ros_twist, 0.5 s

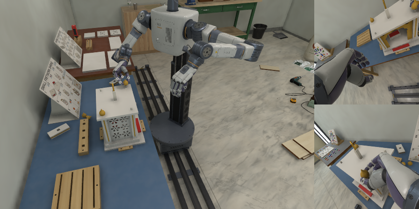R 554 43 272, 22 81 -54, 96 -27 -3, 11, tips 16 29 124, 15 65 125, 7 45 63, -11 43 56, -22 42 51. L 501 381 327, 0 0 -100, -94 34 0, 32, tips 15 -23 124, 21 -70 126, 4 -70 125, -13 -70 121, -27 -73 109. Base. Camera 1185 823 895, -59 -51 -63, -64 77 -1

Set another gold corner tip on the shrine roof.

right_twist: {linear: {x: 0.000, y: 0.000, z: -0.036}, angular: {x: 0.03, y: -0.05, z: 0.00}}
right_gripper: {position: 0.000}
right_thumb: {thumb_x: 0.000, thumb_y: 0.000, thumb_z: 0.000}
right_index: {index_x: 0.000, index_y: 0.000, index_z: 0.000}
right_middle: {middle_x: 0.000, middle_y: 0.000, middle_z: 0.000}
right_ring: {ring_x: 0.000, ring_y: 0.000, ring_z: 0.000}
right_little: {little_x: 0.000, little_y: 0.000, little_z: 0.000}
left_twist: {linear: {x: 0.000, y: 0.000, z: 0.000}, angular: {x: 0.00, y: 0.00, z: 0.00}}
left_gripper: {position: 0.032}
left_thumb: {thumb_x: 0.000, thumb_y: 0.000, thumb_z: 0.000}
left_index: {index_x: 0.000, index_y: 0.000, index_z: 0.000}
left_middle: {middle_x: 0.000, middle_y: 0.000, middle_z: 0.000}
left_ring: {ring_x: 0.000, ring_y: 0.000, ring_z: 0.000}
left_little: {little_x: 0.000, little_y: 0.000, little_z: 0.000}
cmd_vel: {linear: {x: 0.000, y: 0.000}, angular: {z: 0.000}}
